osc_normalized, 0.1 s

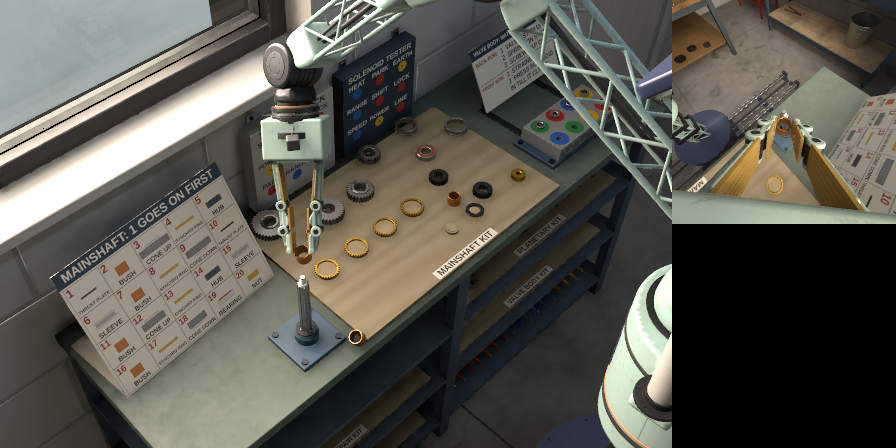R 650 432 256, -43 37 -82, 77 63 -12, 29. Camera -238 1136 1531, 50 -45 -74, -68 -73 -2

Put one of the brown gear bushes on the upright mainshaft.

[-0.042, 0.041, 0.006, 0.077, 0.017, 0.057, 0.78]
